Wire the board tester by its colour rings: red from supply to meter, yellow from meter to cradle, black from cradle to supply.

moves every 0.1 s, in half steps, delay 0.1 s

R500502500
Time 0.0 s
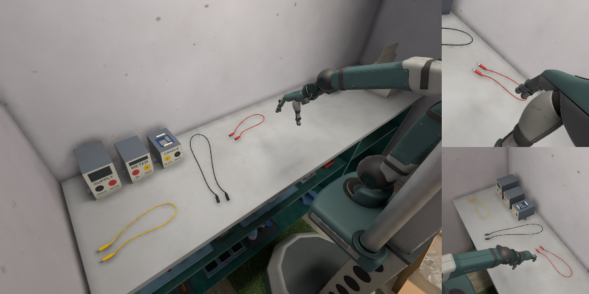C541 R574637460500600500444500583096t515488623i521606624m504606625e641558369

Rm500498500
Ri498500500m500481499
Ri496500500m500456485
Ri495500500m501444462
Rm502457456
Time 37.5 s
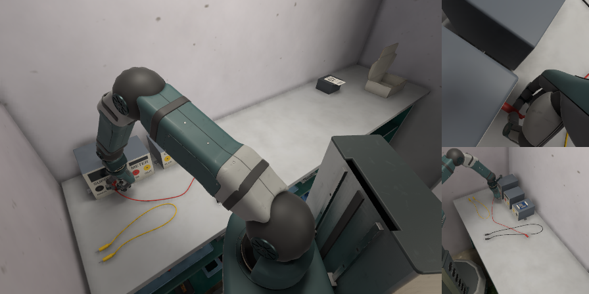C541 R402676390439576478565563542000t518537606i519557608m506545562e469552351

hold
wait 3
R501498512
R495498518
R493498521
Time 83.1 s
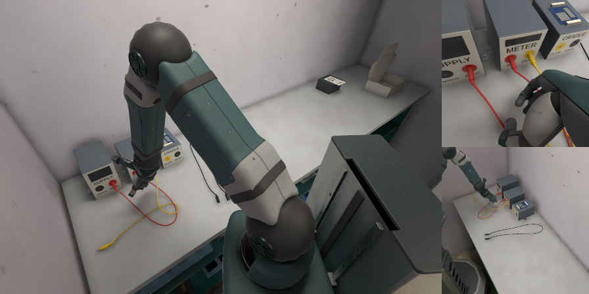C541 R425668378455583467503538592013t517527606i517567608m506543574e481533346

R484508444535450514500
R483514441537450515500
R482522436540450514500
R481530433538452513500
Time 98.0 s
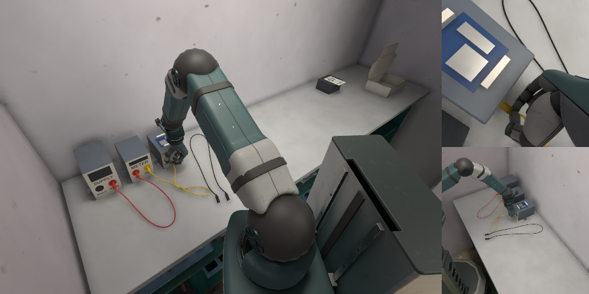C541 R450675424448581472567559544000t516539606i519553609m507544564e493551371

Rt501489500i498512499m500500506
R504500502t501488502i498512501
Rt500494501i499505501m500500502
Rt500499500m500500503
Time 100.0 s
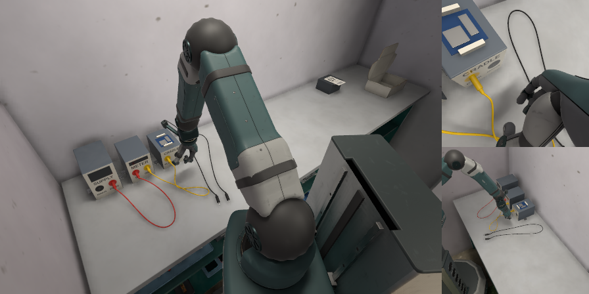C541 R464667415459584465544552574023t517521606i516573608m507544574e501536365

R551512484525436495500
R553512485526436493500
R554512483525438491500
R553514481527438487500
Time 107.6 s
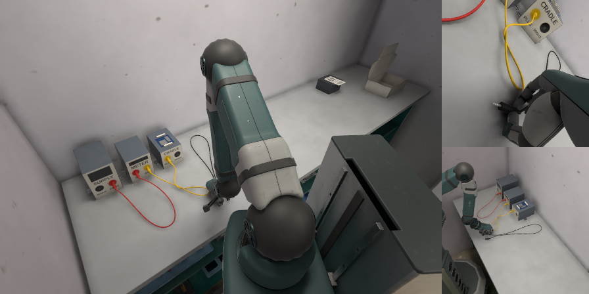C541 R499689389514599503453504588000t518536605i519558607m507544565e508548376

R523490508499500502500t502515491i503486492m500501498
R525466509t502518489i503484489
R518450517494508506500t502516492i503485492
R510448528488520514500t501512495i502489495m500501498
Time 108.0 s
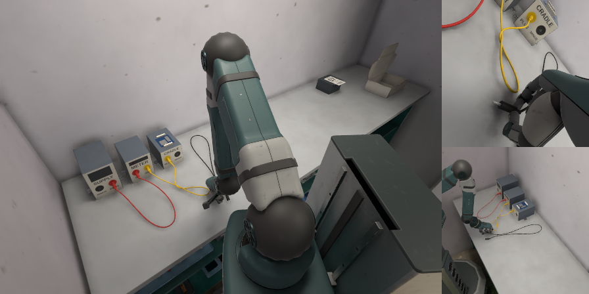C541 R499682389513599501455505589000t518538605i519557606m507544563e509541372

R498454542481534519500t501507497i501492497
R489464555472544524500t501508496
R482472560469552524500
R477476560469556524500t501509495i502490495m500500501
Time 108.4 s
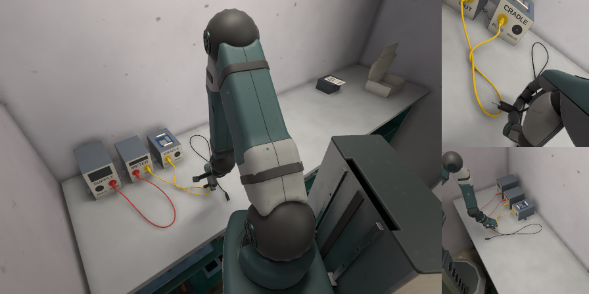C541 R491674398495598482484517597000t518537606i518557607m507545562e511531365

R475480559470558523500t501511493i502488493
R474486558469558520500t502514492i503487492
R472492558471560516500t502516490i503485490
R469496554472560515500t502517489i504483489
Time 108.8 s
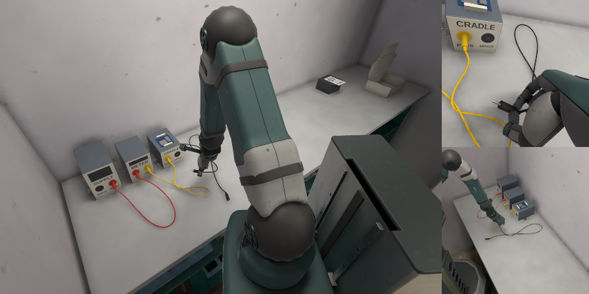C541 R481670409471590468523538589000t518538605i519557607m507545563e509532365

R466500552471560512500t502519487i504482487
R463506553473562508500
R463510553475560505500t502520487i504481487
R460512549477558501500
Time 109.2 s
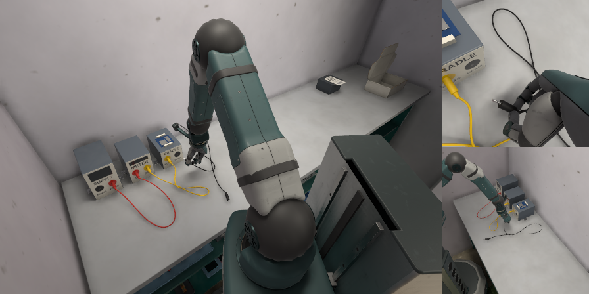C541 R470670419453583469556555562000t518538605i519557607m507545563e504539369

R465520540481546501500
R475534530490526502500
R488534519496510503500
R498518508
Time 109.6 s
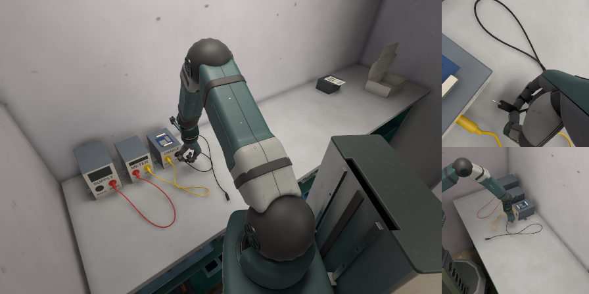C541 R463676426447581474569559543000t518538605i519557607m507545563e500548373

hold
hold
hold
R508498489503488504500
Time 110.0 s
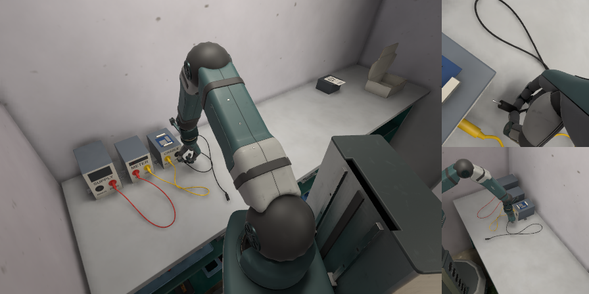C541 R463676426447581474569559543000t518538605i519557607m507545563e500549373

R515492472509472505500
R522486455515456506500
R525482448520446506500
R527484444521442502500
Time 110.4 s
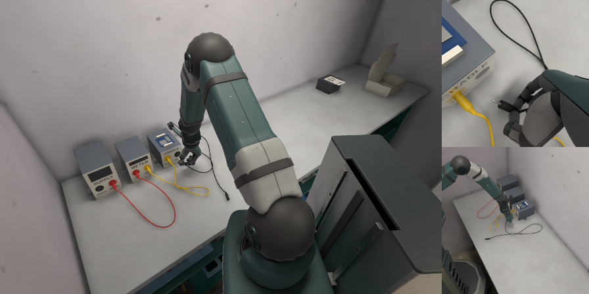C541 R465674419453582469555555563000t518538605i519557607m507545563e501543371

R528486447521442500500
R526490450522440498500
R523496456524440497500
R518504462525442495500
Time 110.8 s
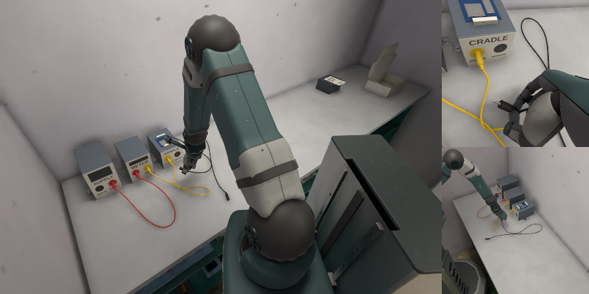C541 R469671405471590467517539591000t518538605i519557607m507545563e502533363

R514510469525442495500
R513518475524442492500
R511524479525442491500
R507530483528444490500
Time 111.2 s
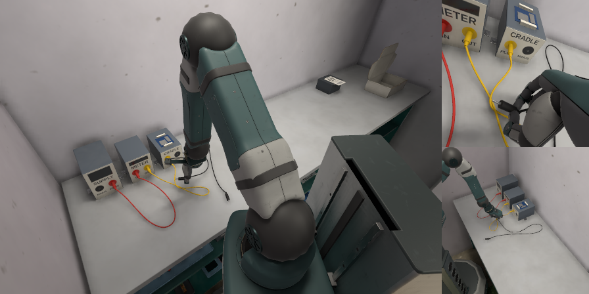C541 R469675398490597477479520596000t518538605i519557607m507545563e500534362

R505532487528444490500
R504534488526448489500
R507532490526454489500
R510532494520464492500
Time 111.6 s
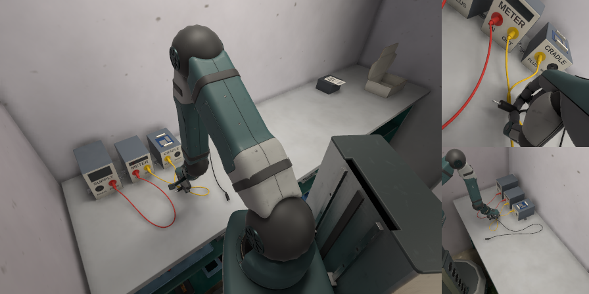C541 R467681395505600497445505584000t518538605i519557607m507545563e494540364

R512534499514476496500
R513534505507488499500
R514530507502494501500
R516518508t502513492i503487492m500499503
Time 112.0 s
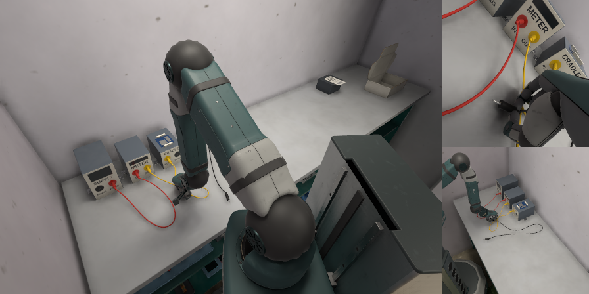C541 R467688394508600505436501577000t518538605i519557607m507545563e490547367

Rt500499499i500501498m500498507
Rt500491501i499511501m500499507
Rt499487502i499512501m500498506
Rt499488501i498512501m499500506
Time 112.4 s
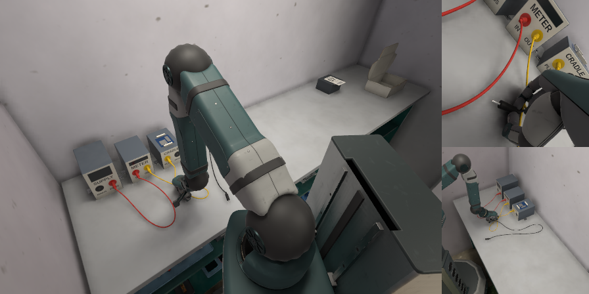C541 R467689393508600505436501577004t518534605i518562607m507544569e490548367

Ri499505500
Rt499498500
hold
Rt500501500
Ri500500501
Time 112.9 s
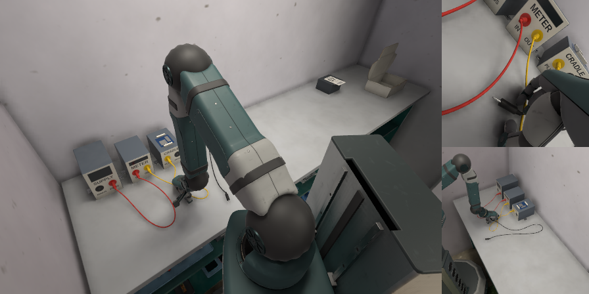C541 R467689393507600505436501577016t517525606i517569608m506543574e490548367

Ri500499501
hold
R519500510
R519478510
R519454510502498501500t501504500i501494500
R518442509506492501500
R516450508516484499500
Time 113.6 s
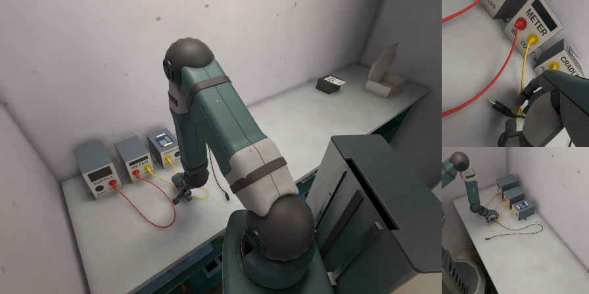C541 R467682393508600506436500576013t517527606i517566608m506543574e492540363

R512476507529472497500t500502500i500494499
R512502504540464494500t500502500
R512512504540466494500i501495500
R512512504532474494500t500503500i501495500
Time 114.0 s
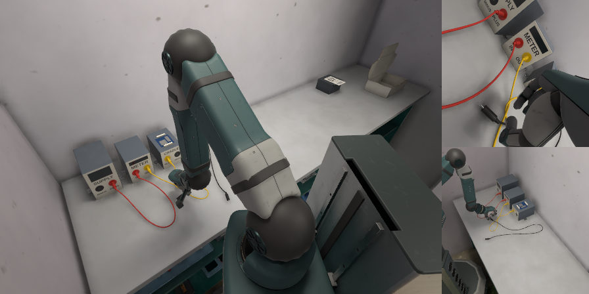C541 R466677393508596527423489563007t518530606i518561608m506543574e491541363

R515508506519486499500t500504500i501495500
R516504508506494501500t500504500i500495500
Rt500504500i500495500
Rt500503500i500496500
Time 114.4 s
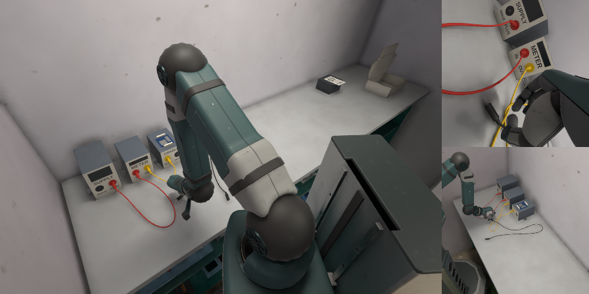C541 R465678393506590542416482551000t518534606i519555608m506543574e487546365

Rt500503500
R519502512497500501500t500503500
R518506514486508501500t500504500
R515512515476514503500t500504500
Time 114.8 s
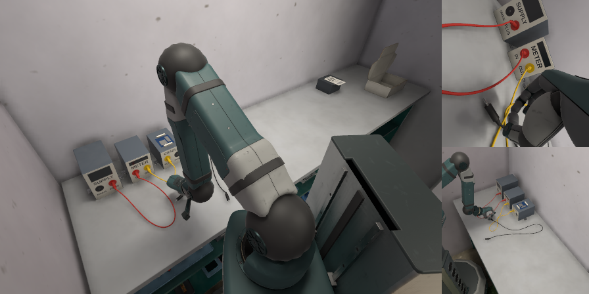C541 R465679393506591541416483552000t518538607i519552608m506543574e488546365

R515518515469520504500t500505500
R516522513469520504500t500501499i501497499
R516526513478514502500t500501498i501496498m500500498
R517526511488506501500
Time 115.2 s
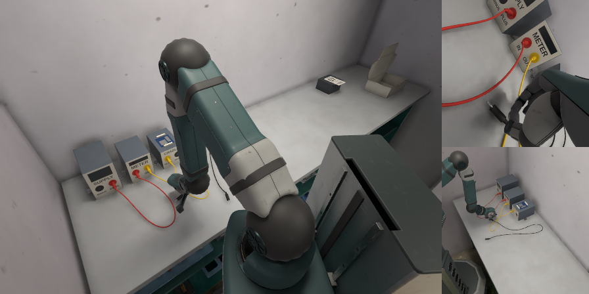C541 R465683393509598520425493566000t518540607i519552608m506543574e489545365

R517518511t500498500i500502499
R517510511t500492502i499511500m500500501
R518506509499500502500t500489499i498516500m500500502
R518508509t500489500
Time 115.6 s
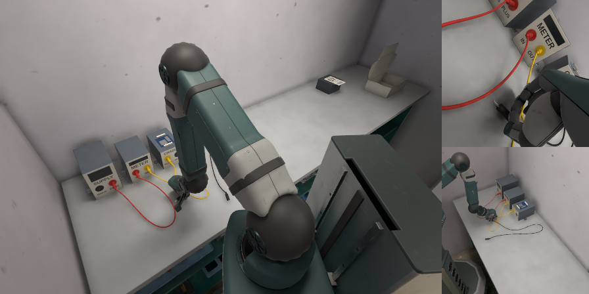C541 R465686393509598517426496567000t517536606i519557608m506543573e488546366

R519512510t500489501
R519512512t500503501i500495500
R517512511t500504500i500495500
R518510509t500510500i500495500
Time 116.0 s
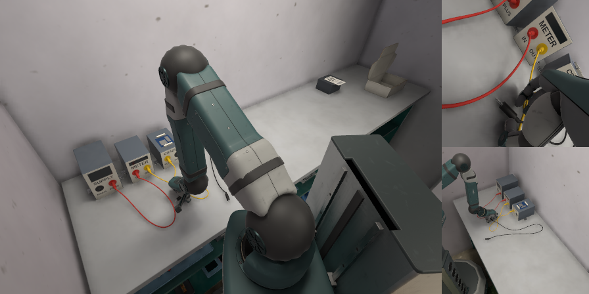C541 R465688393509598516426496568010t517528607i518564608m506543574e488549367

R517506511t500503500i500495500
hold
Ri501495500
Ri500499500
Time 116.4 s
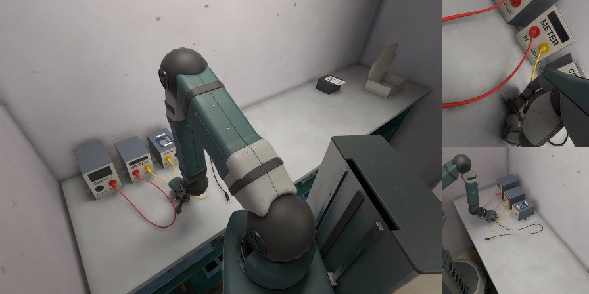C541 R465689393509598516426496568003t517533607i518559608m506543574e487549367

Rt501503497i501495497m500500499
Rt501508495i502491495m500500497
Rt502512493i503488493
Rt501509496i501491495m500500497
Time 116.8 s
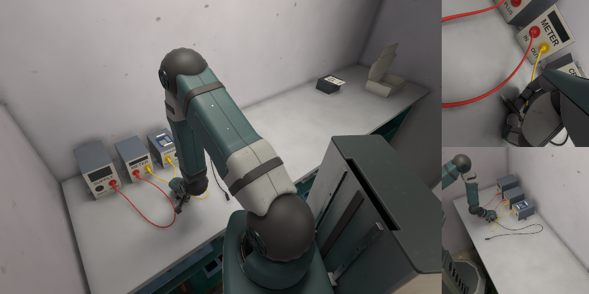C541 R465689393509598516426496568000t518535605i519556607m506543572e487549367

R518502509t501506499i499494498m500500497
Rt501504499i496495498m500500497
Ri500495498m500500497
R517496511t501507497i501493497m500500497
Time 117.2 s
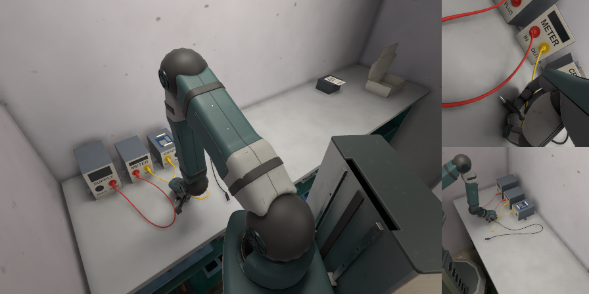C541 R465689393509598516426496568000t517535606i519556607m506543569e487549367

R519474512499500502500t502508496i502492496m500500497
R518454517496504503500t502509496i502491495m500500497
R518450525486518509500t502510496i502490495
R515460535476532512500m500501498
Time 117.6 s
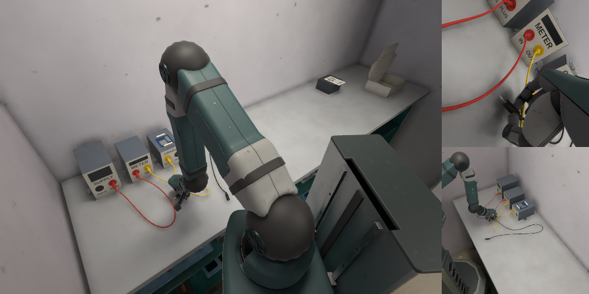C541 R465682394509599514429496570000t518535606i520556608m506543565e491541364

R517476545467544514500
R518486552464552517500
R518492552464556517500
R518492552467558516500t502510495i500490494m500501499
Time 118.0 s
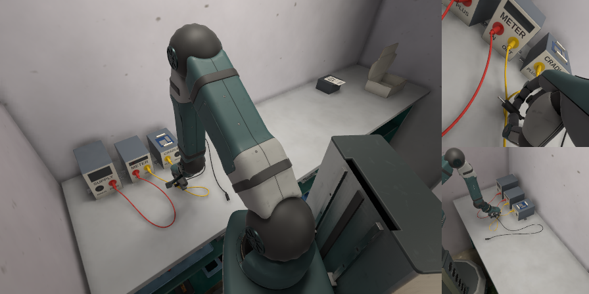C541 R464677400498599489457509590000t517535606i520556608m506544563e496537363

R520492551467558514500
R521494550467560514500
R521494550468560513500
R519494549469560511500t502511495i502489494
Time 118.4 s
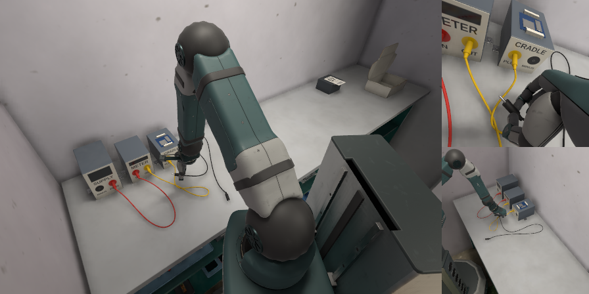C541 R463675408480593471498529596001t518535606i519556608m506545563e499538365

R519492546470562509500t502510495i502490494
R518492543471562507500t502512494i502488493
R518494543472562506500t502514492i503486491
R516494542473564504500t503516491i503484489
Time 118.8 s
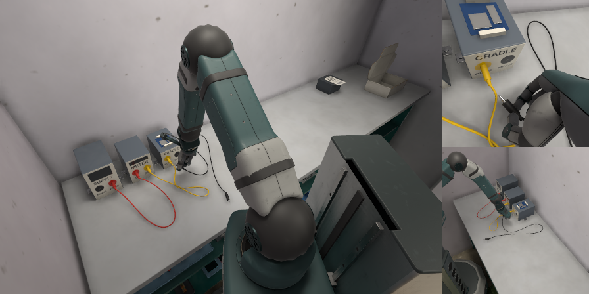C541 R463673416461585466538549579000t518535606i521556608m506545563e500540368

R513494541475562500500t503518490i501482488
R509502539479556500500t504520488i503481486
R503520533487538500500t504521488i504480486
R498534526491520500500
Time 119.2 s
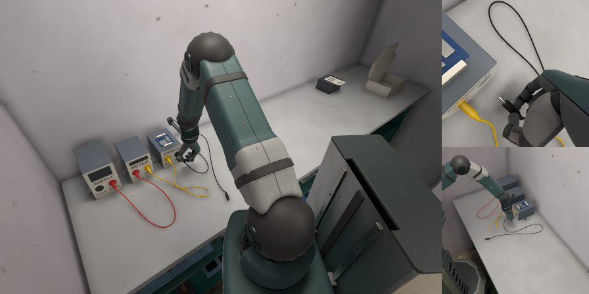C541 R463672425448581473566558547000t517536605i519555608m506545563e500546372

R497524514
Rt504518490i504482487
R504502500t504516491i504484488
Rt503512494i503487492m500500499
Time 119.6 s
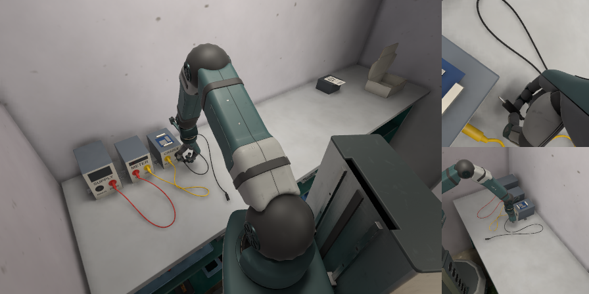C541 R462676427447581474569559542000t517536605i519555608m506545563e499550374

R504502500t502509496i502490494
R500502500
R490508502
R484514505499498502500
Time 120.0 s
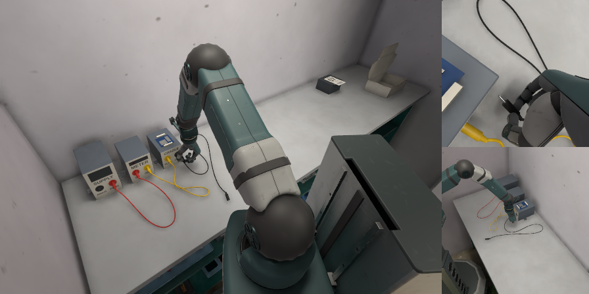C541 R462677427447581474569559542001t518535606i519555608m506545562e499550374

R487510511
R493502512
R496500512
R499500511501500503500
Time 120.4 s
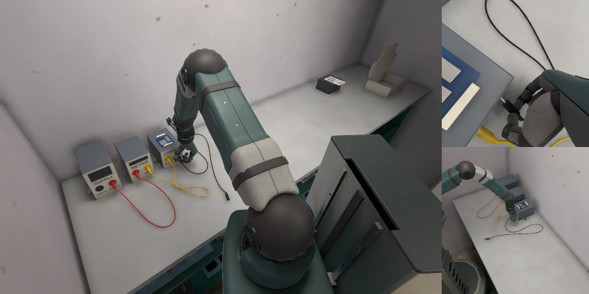C541 R459678429447581473569559543001t518535606i519555608m506545562e498552375

R504496514506502506500
R506492514510504507500m500500501
R505494512t503513494i502488492
Rt504515492i503486490
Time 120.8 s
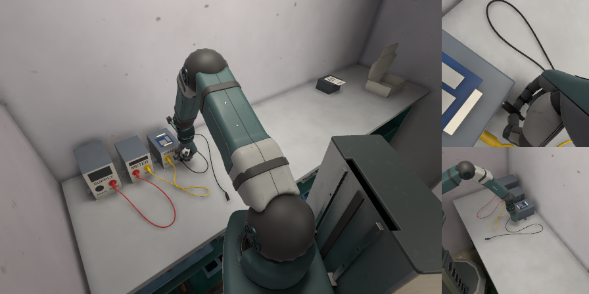C541 R459677431445581478568559544001t517535606i519555608m506545562e498552374

Rt504517491i503484488
Rt504519490i502482486
Rt505521488i504480485
R502498510
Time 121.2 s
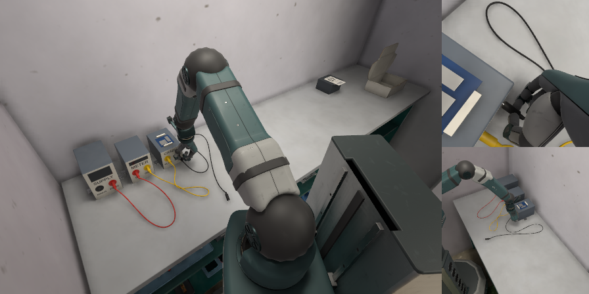C541 R459677431445581478568559544000t517536606i519555608m506545563e498552375

R501500512
R502500510
Rt503514493i503486491
R506500506t501503499i501496499
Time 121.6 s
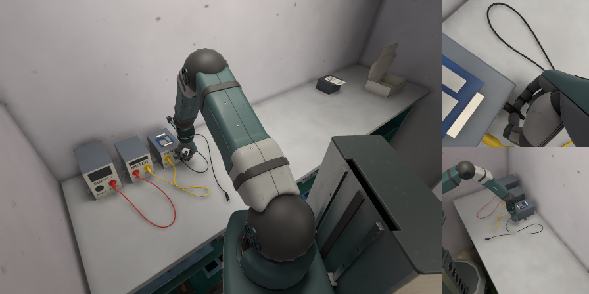C541 R458677432445581478568559544000t517536606i519555608m506545563e498552375

R507500504t500498500i500501500
Rt501496500i500503499
R507500499t501496501i500503499
R511500497497496501500
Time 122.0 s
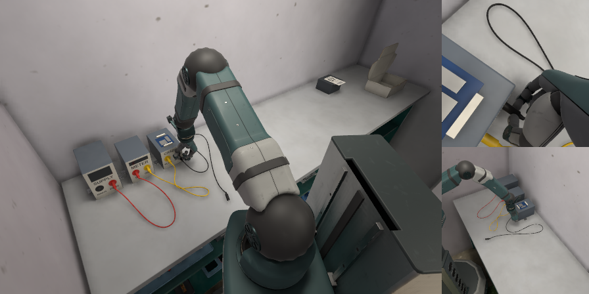C541 R458677432445581478568558544004t517533606i519558608m506545563e498552375

R514498491494492499500t500500499i499501500
R515498490492492498500t500502499i499503500m500499504
R514498491492494498500m500498507
Rm500498507
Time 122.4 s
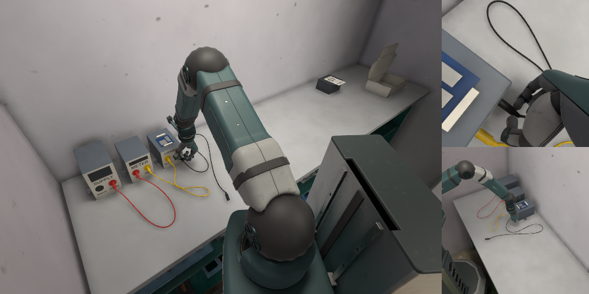C541 R460676430448581473567559545006t517532606i518561608m506544565e499551375

Rt501500500m500500507
Rt500502501i500498500m500500506
Rt501504500i501495500
Rt500504500
